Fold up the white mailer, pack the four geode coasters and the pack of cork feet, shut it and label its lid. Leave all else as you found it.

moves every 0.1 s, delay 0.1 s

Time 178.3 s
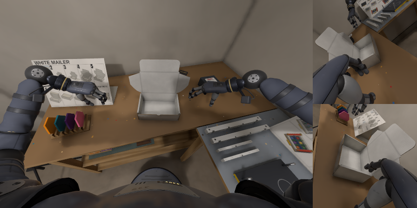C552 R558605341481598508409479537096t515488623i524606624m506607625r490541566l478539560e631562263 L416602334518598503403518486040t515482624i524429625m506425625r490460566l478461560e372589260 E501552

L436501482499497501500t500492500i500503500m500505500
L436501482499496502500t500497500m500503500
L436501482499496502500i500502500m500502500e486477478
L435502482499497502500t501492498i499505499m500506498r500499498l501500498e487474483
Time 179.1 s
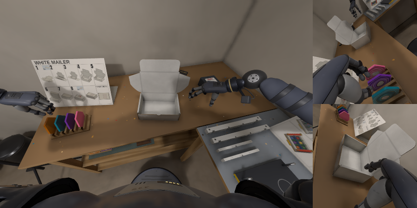C552 R558605341481598508409479536096t515488623i524606624m506607625r490541566l478539560e630562264 L361603320514599504404515476022t515472624i524435625m506434625r490460566l479461560e361569246 E501552

Lt500501500
hold
R501500500
L500503500
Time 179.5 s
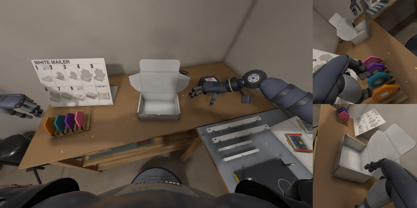C552 R558605341481598508409480536096t515488623i524606624m506607625r490541566l478539560e630562264 L354602318514599504404514475024t515473624i524434625m506434625r490460566l479461560e360566246 E501552

L500514500
L500526500500499500500
L500532500
L500532500500499500500
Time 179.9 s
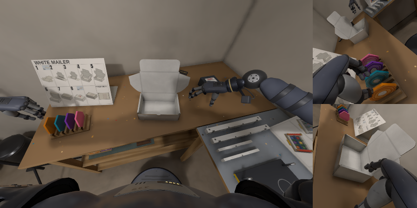C552 R558605341481598508409479536096t515488623i524606624m506607625r490541566l478539560e630562264 L354608318513599504404514474024t515473624i524434625m506434625r490460566l479461560e361569246 E501552

L500530500
L500527500
L501516500
L500505500
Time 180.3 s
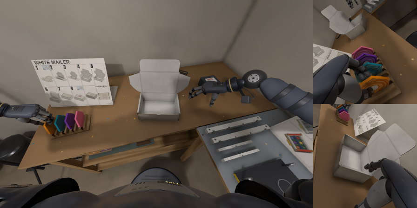C552 R558605341481598508409480536096t515488623i524606624m506607625r490541566l478539560e630562264 L354621318514599504405514473024t515473624i524434625m506434625r490460566l479461560e363575247 E501552

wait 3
L500500500
hold
L499500500
hold
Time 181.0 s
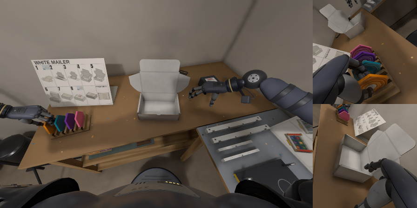C552 R558605341481598508409480536096t515488623i524606624m506607625r490541566l478539560e630562264 L354623318513599504405514473024t515473624i524434625m506434625r490460566l479461560e363576247 E501552

hold
hold
Lt500495500i500505500m500504500
hold
Lt500495500i500505500m500504500
